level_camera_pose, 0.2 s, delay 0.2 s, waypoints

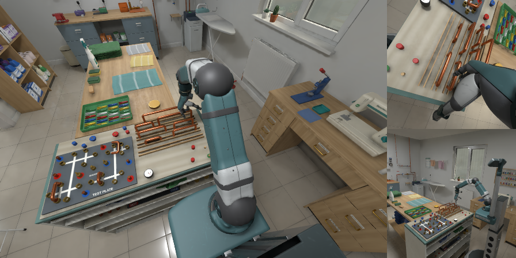R -11 614 614, 60 80 1, -80 60 0, 71, tips 15 -12 123, 15 106 124, 6 44 74. Base. Head -21 51. Camera 792, 0 78 62, 100 0 0
R497654404560580501420560500071t500500500i500500500m500500500 B500500500 E500500

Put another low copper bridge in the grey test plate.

R477659396553582522416554500040t500524502i500480502 E501498
